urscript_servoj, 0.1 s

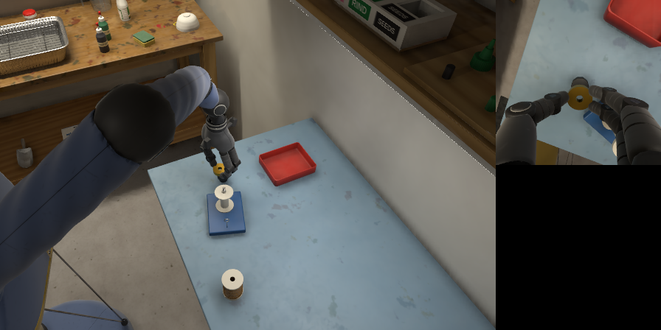R joints 127 -8 -122 93 -50 34 -114, 695 250 73, 0 1 -100, 61 -80 0, 33, tips 0 -28 176, 15 27 178, -15 29 178. Torso joints 556. Base. Camera 612 -594 1017, 14 66 -74, 98 -20 1
servoj([2.2247, -0.1416, -2.1304, 1.6231, -0.8702, 0.6007, -1.9916])
rq_move(200)
set_thumb([0.000, -0.028, 0.176])
set_index([0.015, 0.027, 0.178])
set_middle([-0.015, 0.029, 0.178])
set_torso([0.556])
set_base([0.000, 0.000, 0.0000])

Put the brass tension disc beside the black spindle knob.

servoj([2.2076, -0.1560, -2.1416, 1.5989, -0.8667, 0.5960, -1.9991])
rq_move(224)
set_thumb([0.000, -0.004, 0.167])
set_index([0.015, 0.008, 0.172])
set_middle([-0.015, 0.007, 0.171])
set_base([0.000, 0.000, -0.0002])
